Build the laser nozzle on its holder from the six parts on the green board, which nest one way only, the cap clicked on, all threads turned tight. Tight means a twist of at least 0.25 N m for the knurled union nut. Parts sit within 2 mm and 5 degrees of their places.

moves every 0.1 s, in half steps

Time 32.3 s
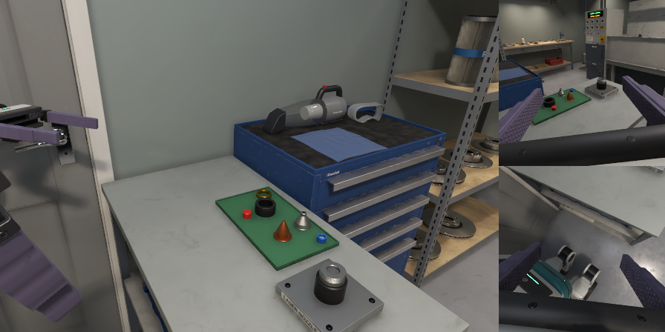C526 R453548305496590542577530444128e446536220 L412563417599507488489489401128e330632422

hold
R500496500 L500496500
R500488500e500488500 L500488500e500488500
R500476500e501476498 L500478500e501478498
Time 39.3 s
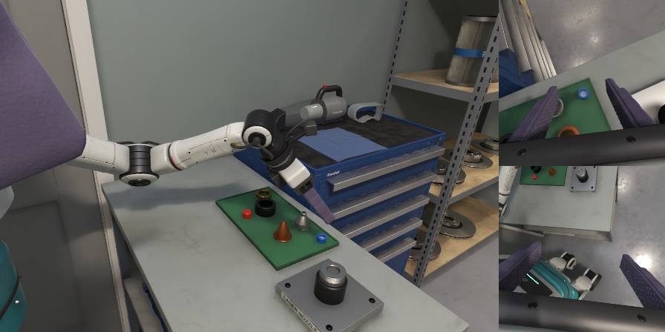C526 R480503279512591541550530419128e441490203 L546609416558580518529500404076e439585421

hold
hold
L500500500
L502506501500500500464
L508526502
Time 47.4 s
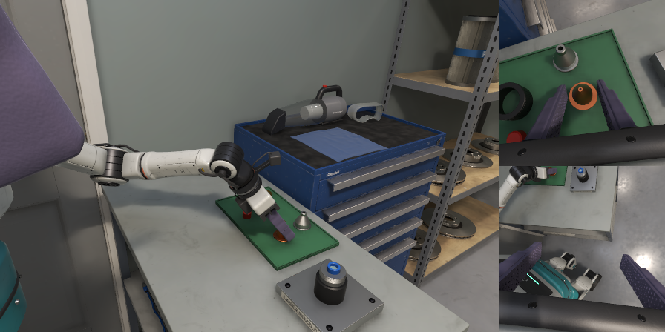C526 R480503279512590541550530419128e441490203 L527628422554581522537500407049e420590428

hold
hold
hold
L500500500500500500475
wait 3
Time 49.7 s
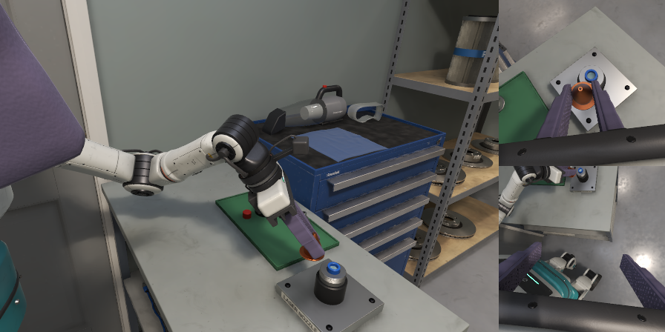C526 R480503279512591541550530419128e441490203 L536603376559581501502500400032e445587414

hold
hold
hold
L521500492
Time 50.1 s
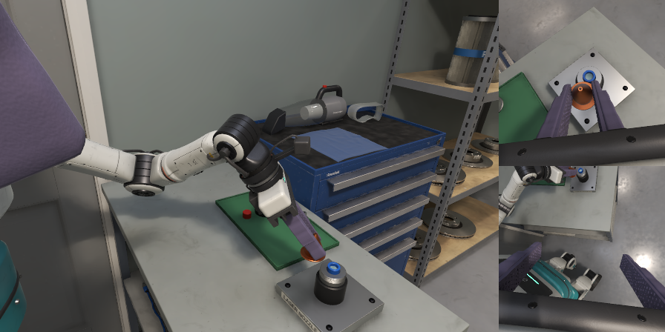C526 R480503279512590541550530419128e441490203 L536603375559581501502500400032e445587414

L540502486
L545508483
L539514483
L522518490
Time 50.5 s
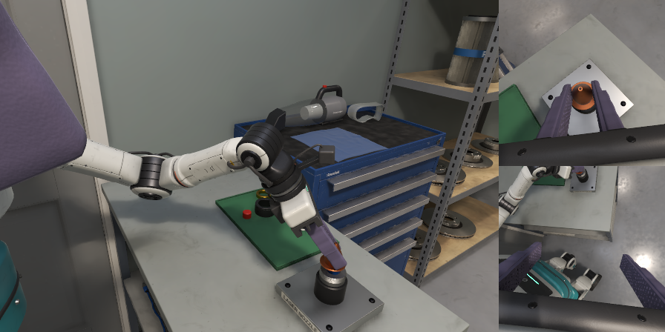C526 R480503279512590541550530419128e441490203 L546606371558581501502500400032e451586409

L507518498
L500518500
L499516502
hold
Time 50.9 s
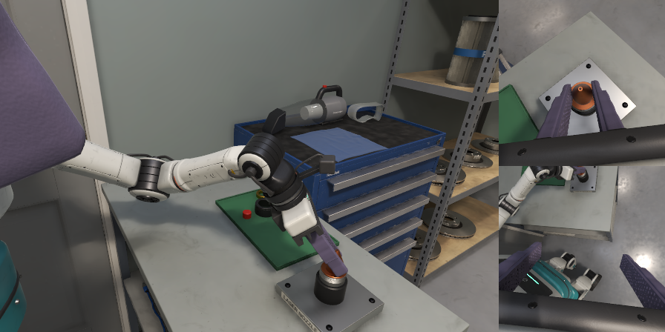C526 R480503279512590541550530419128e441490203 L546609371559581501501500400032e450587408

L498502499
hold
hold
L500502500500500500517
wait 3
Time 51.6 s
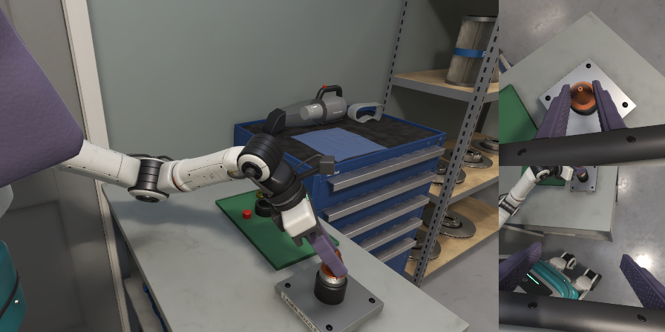C526 R480503279512590541550530419128e441490203 L546609371559581501501500400035e450587408

hold
hold
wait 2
L485476499
L468452502500500500515
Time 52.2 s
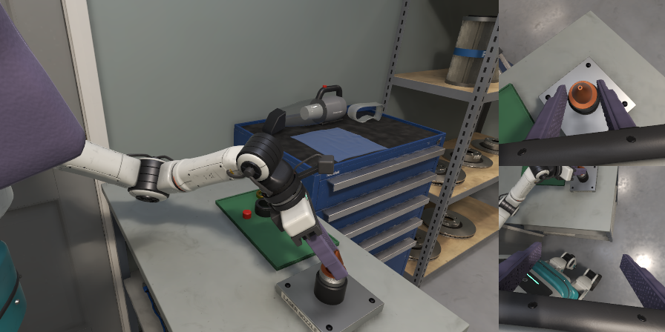C526 R480503279512590541550530419128e441490203 L545608371559581501502500400049e450587409

L455432510500496500500e502466532
L448430523500490500500e498446550
L455456555500484500500e480458555
L464488585499482502500
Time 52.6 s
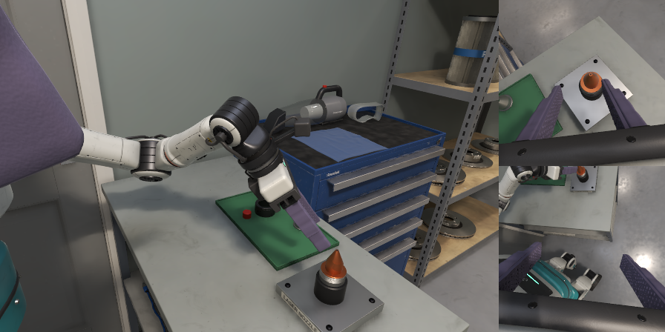C526 R480503278512590541550530419128e441490203 L534595378559580505509500400064e447579419

L473512601499480502500
L478522604500480500500
L481524603500480500500
L479524603500480500500
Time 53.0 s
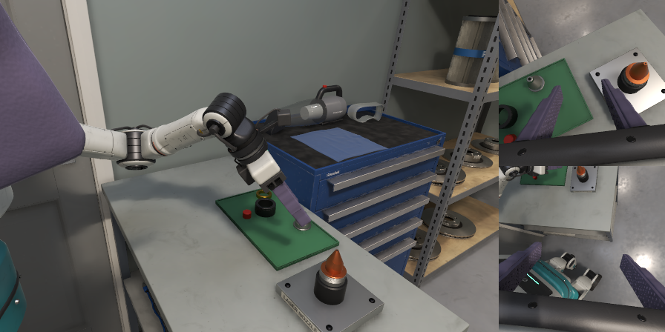C526 R480503279512590541550530419128e441490203 L529598400558580514523500403064e435578429

L479526603500480500500
L479526603502480501500
L479524603502480501500
L481524603500480500500
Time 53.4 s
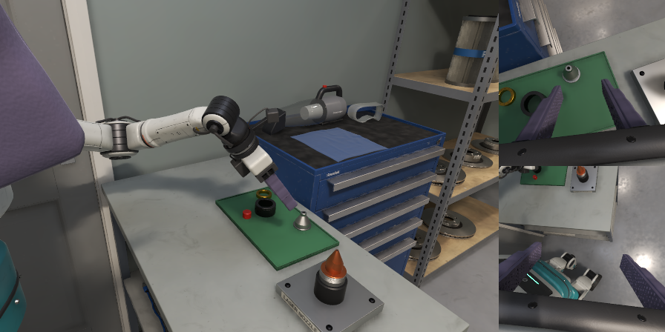C526 R480503279512590541550530419128e441490202 L525603420555580522536500407064e423575436

L481524603500480500500
L479524603500480500500
L479524603503480499500
L479526603503480499500
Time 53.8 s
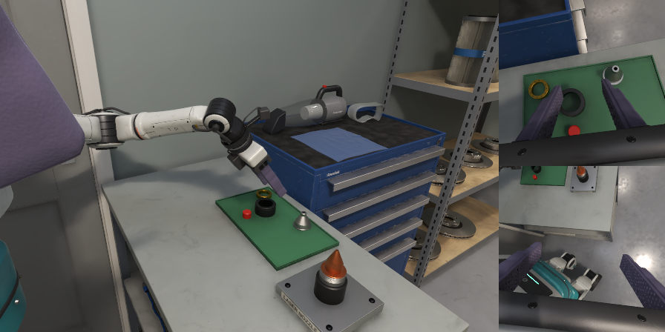C526 R480503279512590541550530419128e441490202 L520610446551580531552500414064e413571441

L480524601500480500500
L481522597500480500500
L485518577501484498500
L489514553503488499500
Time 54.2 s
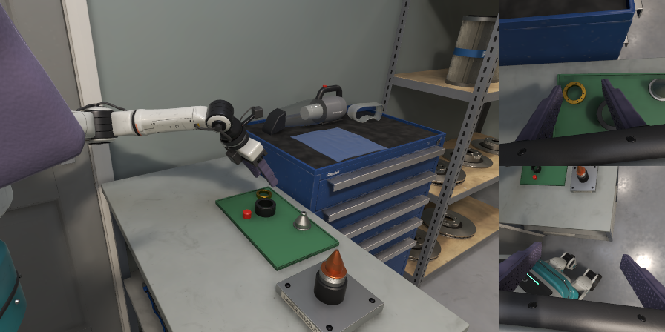C526 R480503279512590541550530419128e441490203 L516614467547580537563499422064e409569442

L493506527502494501500
hold
L499498502
hold
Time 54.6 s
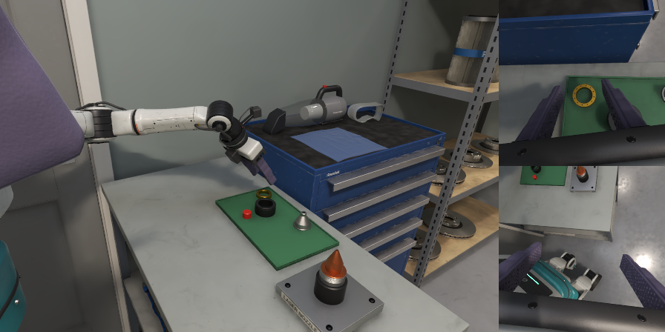C526 R480503279512590541550530419128e441490203 L515615470546580539565500424064e409569442

L500504500
L504520501
L507536504
L508548507
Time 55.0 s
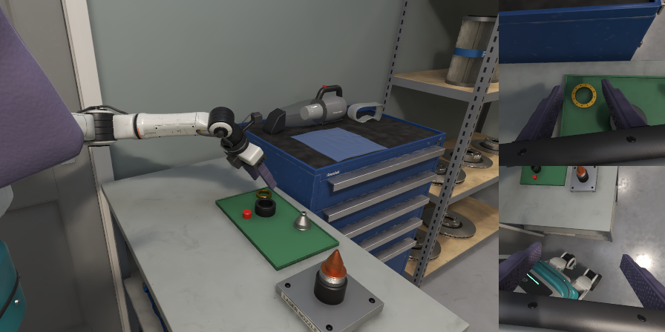C526 R480503279512590541550530419128e441490203 L516621471546580539565500424064e410571442

L508550507
L504540506
L502526501
L500512500
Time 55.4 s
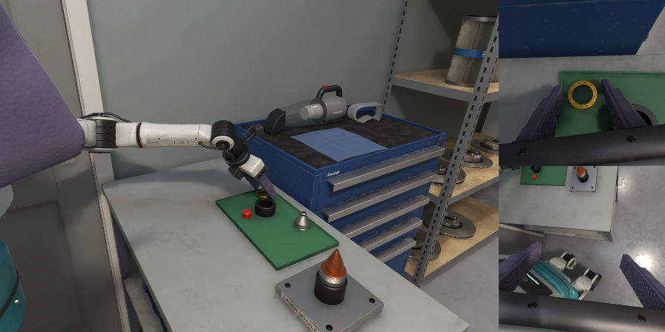C526 R480503279512590541550530419128e441490203 L517628472546580539565500424064e411574440

L500504500
hold
L500500500
L500500500500500500473
hold
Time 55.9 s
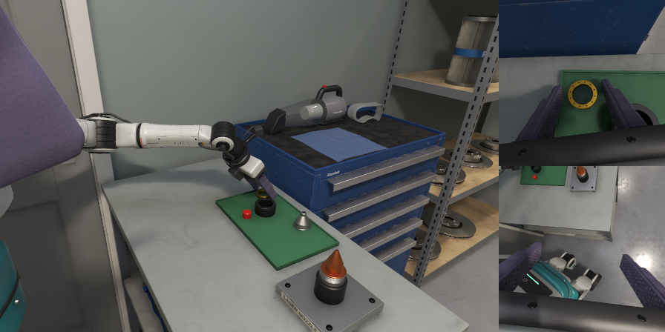C526 R480503279512590541550530419128e441490203 L517629472546580539565500424064e411574440

hold
hold
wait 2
L500494500
L500470500
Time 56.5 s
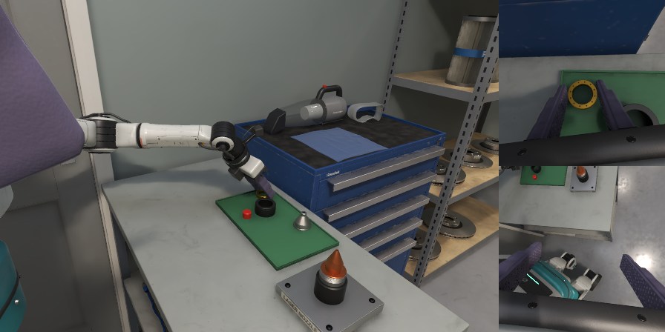C526 R480503279512590541550530419128e441490203 L517628472545580539565500424047e411574440

L502446494500502500500
L505438464500510500500
L515444429500518500500
L519458409500520500500
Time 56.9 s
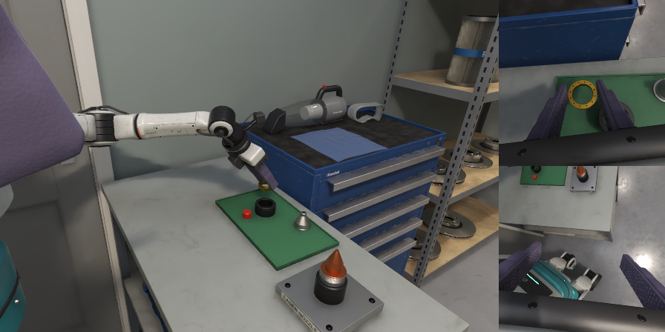C526 R480503279512590541550530419128e441490203 L518616464548580536559500419047e411571442

L520470399500522500500
L520476395500522500500
L520476393498522499500
L522476396498522499500
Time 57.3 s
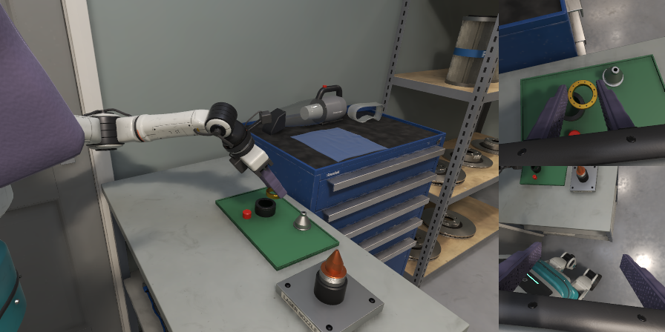C526 R480503279512591541550530419128e441490203 L523610441554580528545500411047e415573440

L522476396497522501500
L520476395500520500500
L520476393500520500500
L522476396500522500500
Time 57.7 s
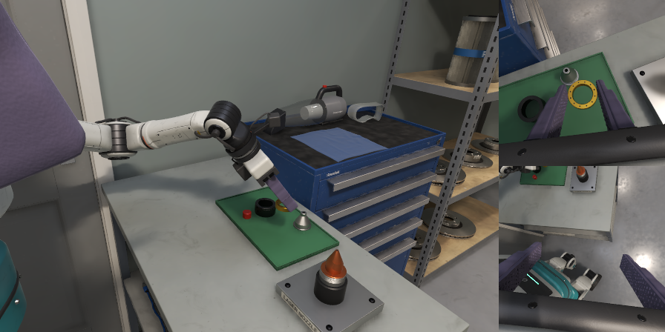C526 R480503279512591541550530419128e441490203 L527605417557580519531500405047e425576435

L522476396498522499500
L520476395498522499500
L520474395500522500500
L520474395500522500500
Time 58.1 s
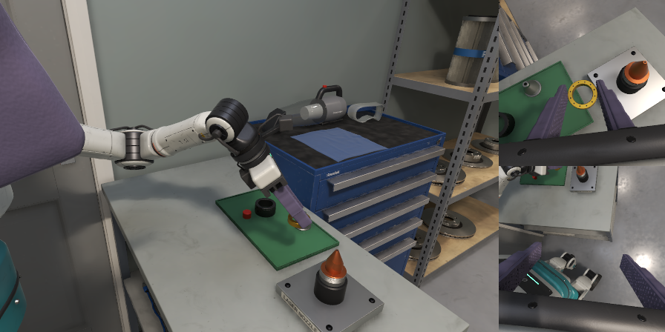C526 R480503279512591541550530419128e441490203 L532599394559580509514500401047e437578427

L518476401498520499500
L513482420498516499500
L510488444500512500500
L506494470
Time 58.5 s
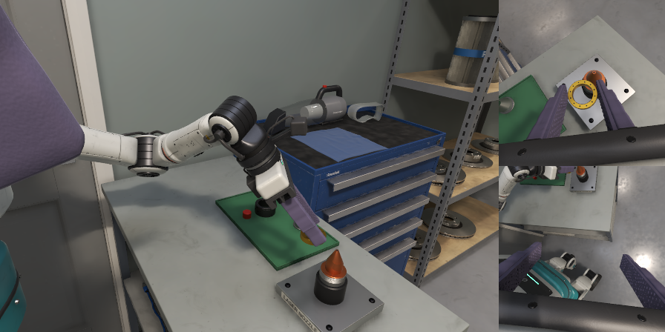C526 R480503279512591541550530419128e441490203 L535595376560580501502500400047e447578420

hold
L500498500
hold
hold
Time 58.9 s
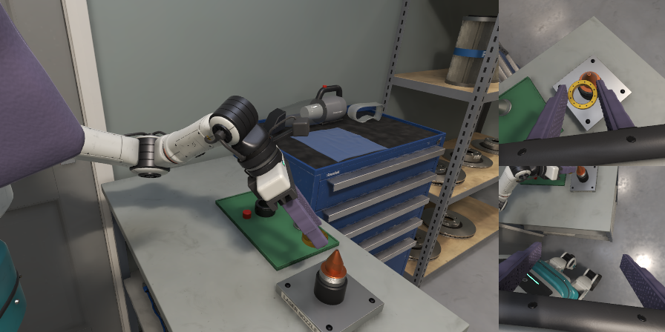C526 R480503279512590541550530419128e441490203 L535595375560580501501500400047e447578419

hold
L521500492
L543504485
L546514481
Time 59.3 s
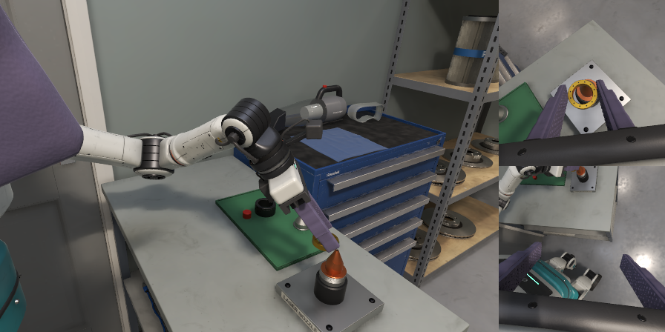C526 R480503279512590541550530419128e441490203 L541596373560580501501500400047e450577416

L538524485
L521536492e501520485
L507544498
L500538500
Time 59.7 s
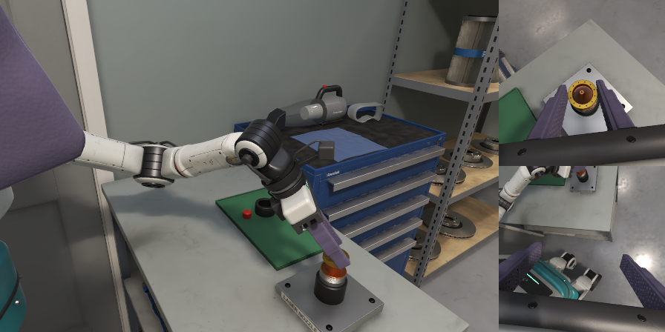C526 R480503279512590541550530419128e441491203 L546604372560580501501500400047e451581413

L500526500
L498522499
L497520501
L500512500
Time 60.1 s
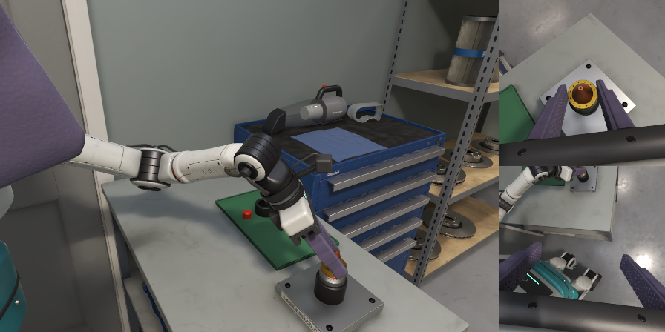C526 R480503279512590541550530419128e441491203 L545609371560580501501500400047e450583413

hold
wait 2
L500502500500500500517
hold
hold
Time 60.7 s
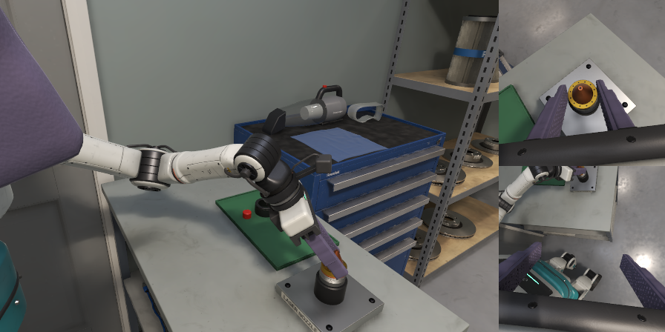C526 R480503279512590541550530419128e441491203 L545609371560580501501500400052e450583413

hold
hold
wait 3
L487476500
L472454503500500500493
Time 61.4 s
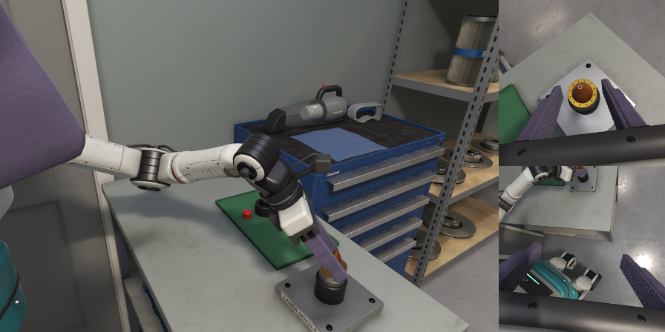C526 R480503279512590541550530419128e441491203 L544607371560580501501500400064e449583413

L460440519500496500500
L458444537499490502500
L476472568499484502500
L495504591500482500500
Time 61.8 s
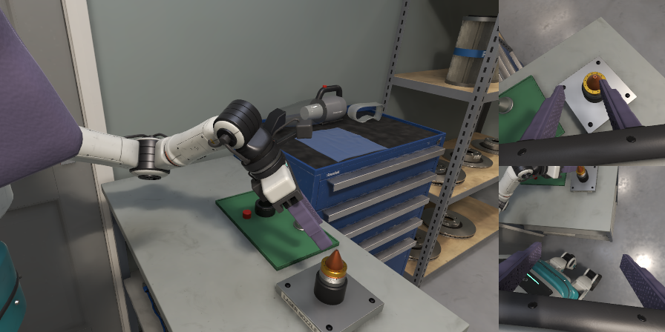C526 R480503278512590541550530419128e441491203 L537596380560580505508500400057e447579420

L502522602500482500500
L504524602500484500500
L505524601500484500500
L505524601502482501500
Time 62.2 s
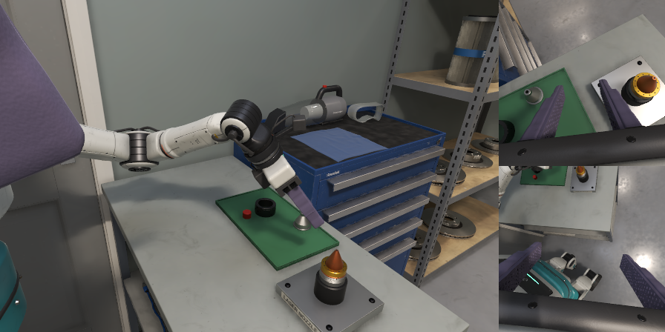C526 R480503279512590541550530419128e441491203 L538601402559580512521499402057e438578427

L503526600502482501500
L505524601500482500500
L504532596500482500500
L503538587501484498500
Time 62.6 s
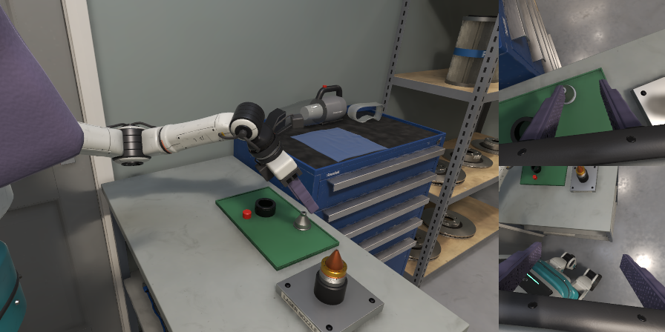C526 R480503279512590541550530419128e441491203 L539608424556580520534500406057e432577431

L501540561503488499500
L500538532502490501500
L501524511
L501508503
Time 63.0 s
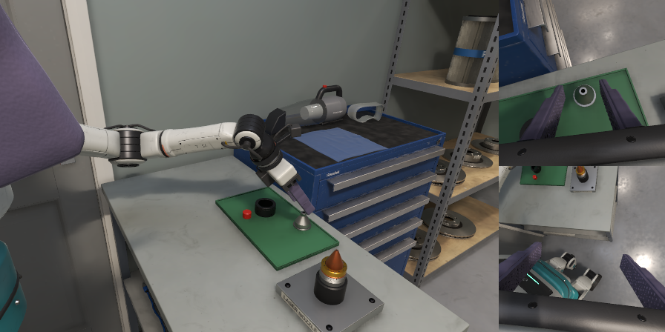C526 R480503279512590541550530419128e441491203 L539615433554580525541500409057e430578431

hold
hold
L508516502
L513534504
L511548504
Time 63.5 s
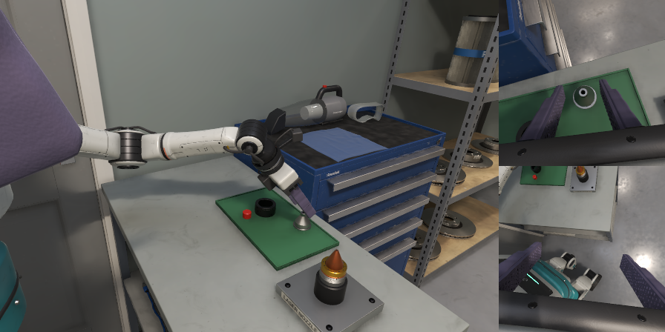C526 R480503279512590541550530419128e441491203 L540619434554580525541500409057e431580430

L507552504
L502542501
L500526500
L500512500
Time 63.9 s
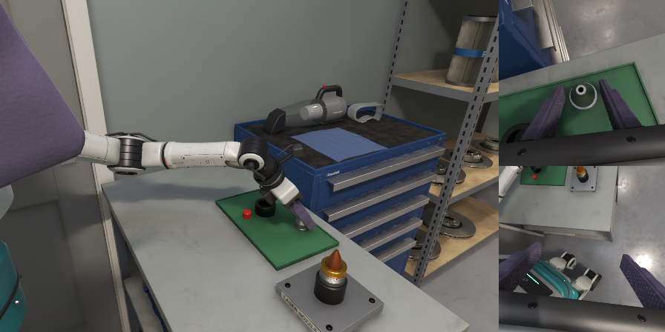C526 R480503279512590541550530419128e441491203 L541628435555580525541500409057e431582429

hold
hold
hold
L499500502500500500473
hold
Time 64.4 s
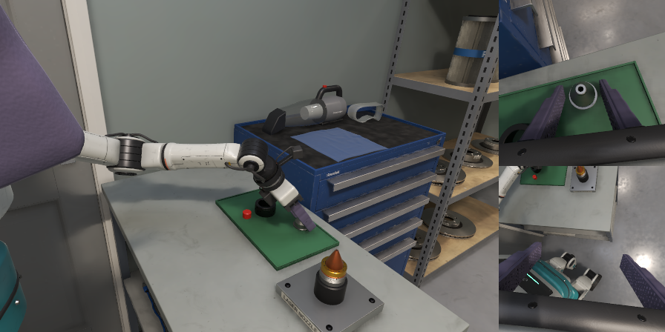C526 R480503279512590541550530419128e441491203 L541629435555580525541500409057e430583429

hold
hold
hold
hold
L499484497
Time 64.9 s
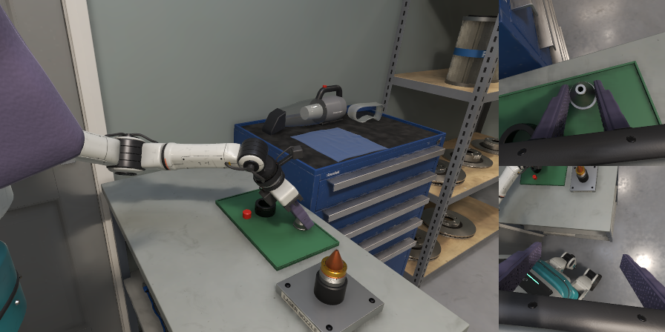C526 R480503279512590541550530419128e441491203 L541628434554580525541500409040e430583429

L499460496500502500500
L500442475500508500500
L495442437500514500500e504496499
L491450413500518500500
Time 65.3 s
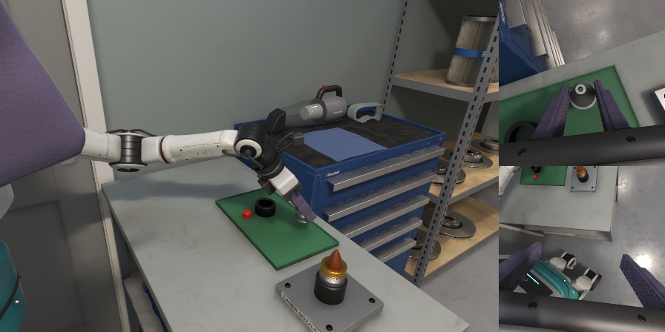C526 R480503279512591541550530419128e441491203 L540617425556580521534500406040e431580430

L490456402500518500500
L492456403498518499500
L492456403498520499500
L490458402499520502500
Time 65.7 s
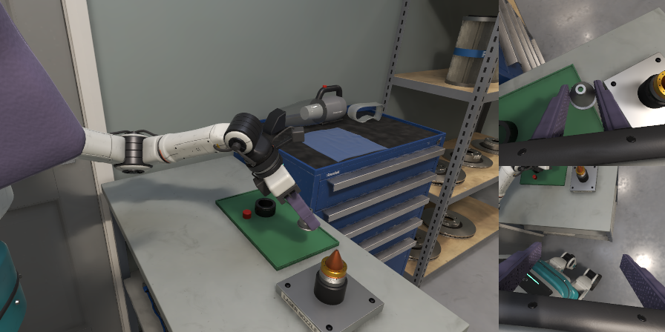C526 R480503279512591541550530419128e441491203 L538607404559580512520500402040e435580428

L490458402500518500500
L490458402500518500500
L491458405500520500500
L493462418500518500500
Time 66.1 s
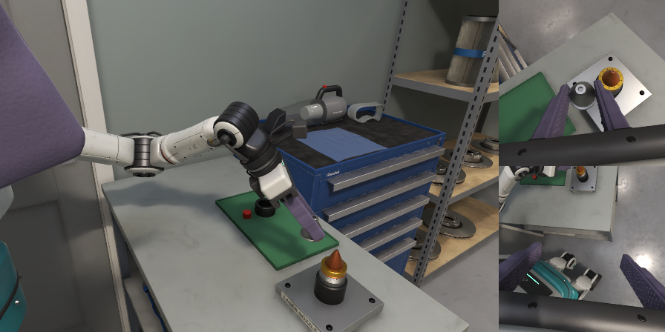C526 R480503279512591541550530419128e441491203 L536598382560580504506501400040e443579422

L493472437500512500500
L496482461498508499500
hold
L501498498
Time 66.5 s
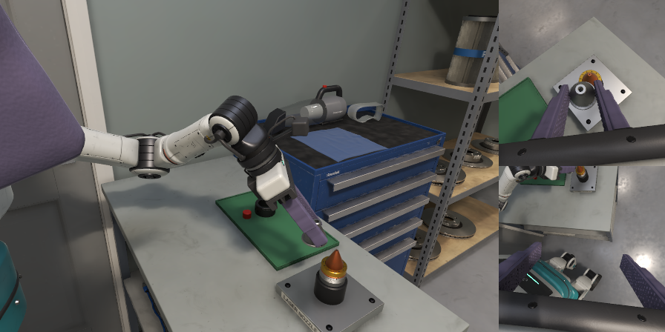C526 R480503279512590541550530419128e441491203 L535595375560580501501500400040e447579419

L500500500
hold
L508500496
L527500490
L541502484
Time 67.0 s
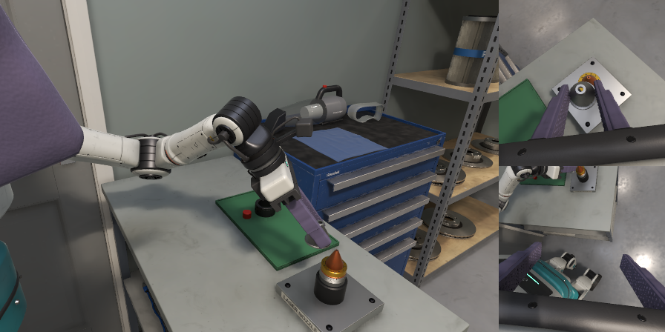C526 R480503279512590541550530419128e441491203 L537595375560580501501500400040e449578417

L546506481
L537516485
L517534493
L504538499
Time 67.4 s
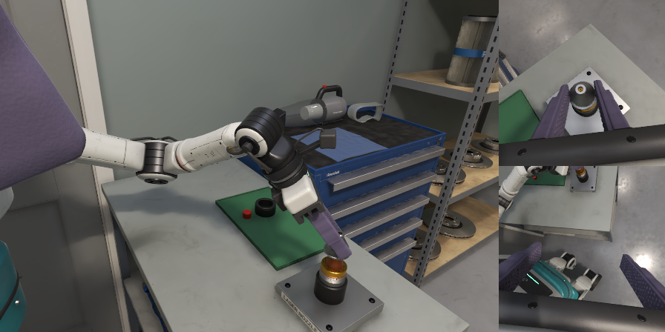C526 R480503278512590541550530419128e441491203 L546598371560580501501500400040e453579413

L499532502
L497522501
L498518499
L500512500
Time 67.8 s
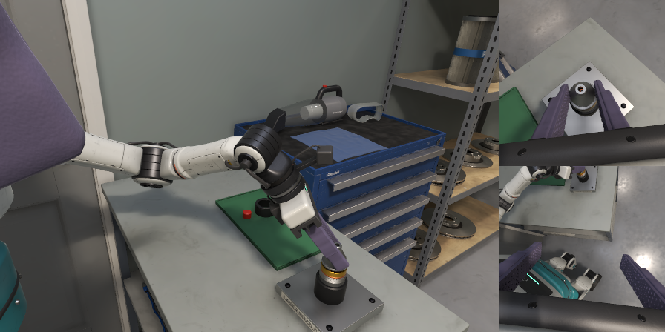C526 R480503279512590541550530419128e441491203 L546605371560580501501500400040e450581413

hold
hold
L500502500499500502516
hold
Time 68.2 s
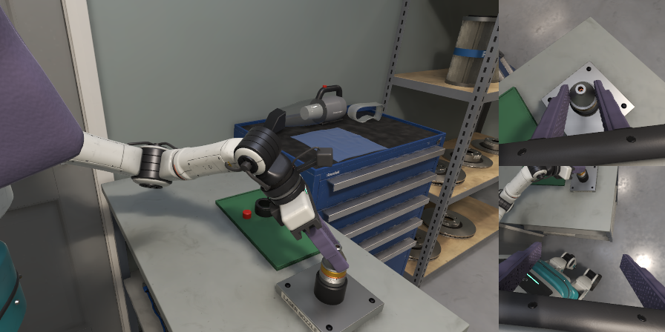C526 R480503279512590541550530419128e441491203 L546606371560580501501500400040e450581413

hold
hold
hold
hold
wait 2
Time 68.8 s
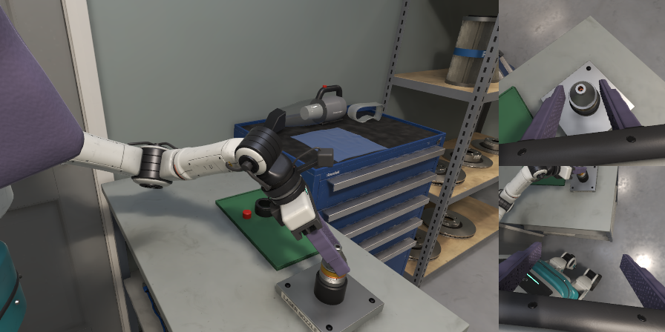C526 R480503279512590541550530419128e441491203 L546606371560580500501500400056e450582413

L485478499
L470454501500498500518
L458436507499494504500
L450432517497490510500
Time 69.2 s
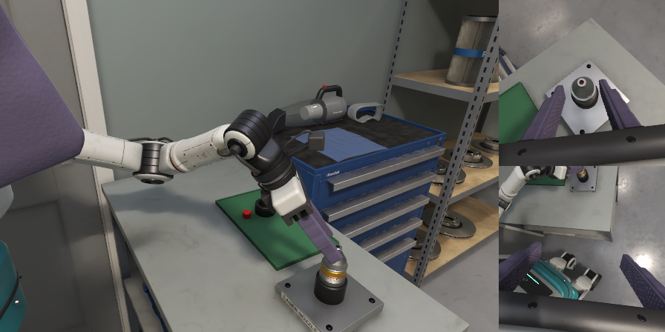C526 R480503279512590541550530419128e441491203 L540597372559581501503499400056e451579415

L453458548495482515500e499458529
L461492575491476520500
L468518591491474520500
L474532592491476520500
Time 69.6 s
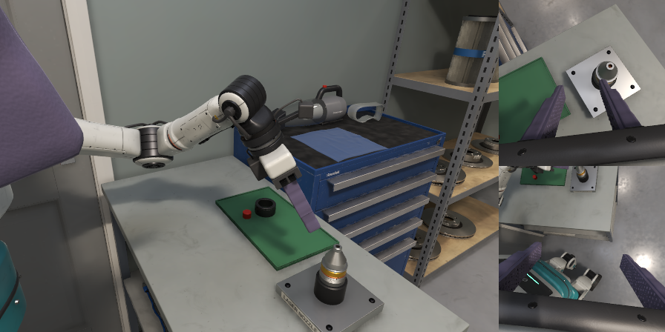C526 R480503279512590541550530419128e441490203 L531594386548588505520495402056e447573422

L476534591491476520500
L478534592493476521500
L478534594493476521500
L476536593491474520500
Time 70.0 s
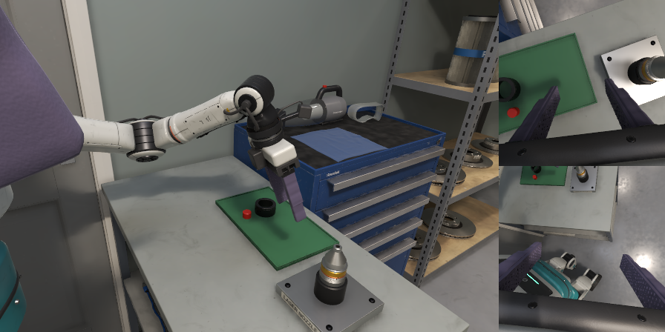C526 R480503279512590541550530419128e441490203 L526601407532594507538494408074e442572428

L477534591491474520500
L478534592494476519500
L478534592494476519500
L478534592494476519500
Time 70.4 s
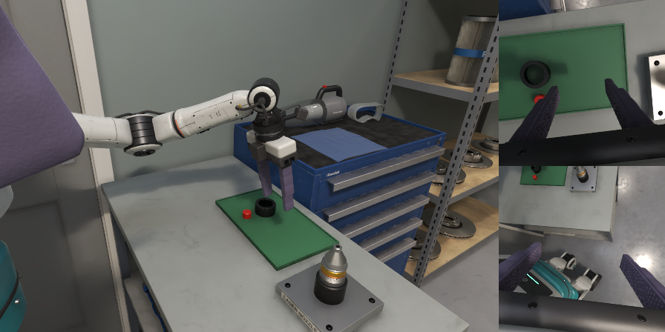C526 R480503279512590541550530419128e441490203 L520609428516599505556495417074e439569430

L479534590494476519500
L480532586494476519500
L484524568495482515500
L489516547497488510500
